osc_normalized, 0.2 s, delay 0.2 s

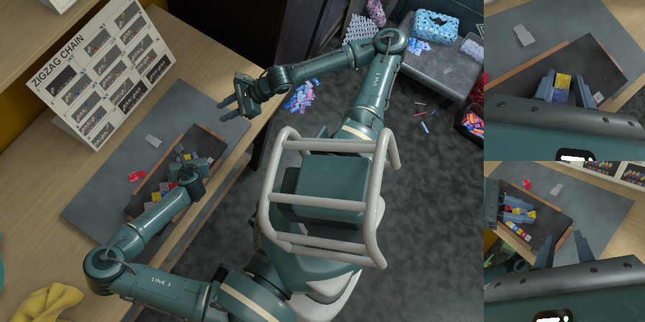R 418 -219 123, 53 52 -67, 71 -71 1, 35. L 439 -59 52, 50 -49 -71, -71 -70 -1, 35. Base. Camera 92 279 1229, 16 -34 -93, -83 -56 6

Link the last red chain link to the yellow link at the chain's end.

[0.000, 0.000, 0.000, 0.000, 0.000, 0.000, 0.37, 0.030, 0.043, 0.079, -0.001, -0.001, 0.153, 0.37, 0.000, 0.000, 0.000]
